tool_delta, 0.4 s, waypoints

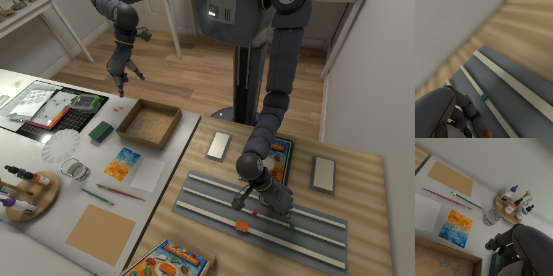R -337 463 565, 0 100 0, -60 0 -80, 65, tips 15 -8 124, 15 99 126, 6 44 74, -10 40 66, -21 39 59. L 145 681 154, 2 100 -1, -84 3 55, 2, tips 18 -34 106, 18 -58 108, 6 -44 67, -9 -40 60, -21 -40 54. Base. Camera 705, -9 83 55, 99 11 0

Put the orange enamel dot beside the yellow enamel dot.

R500500500500500500501t500501500i500504499m500500500r500500499l500500500 L408549494500500500498t500498499i501504498m500499498r499499499l500499499 B500500500
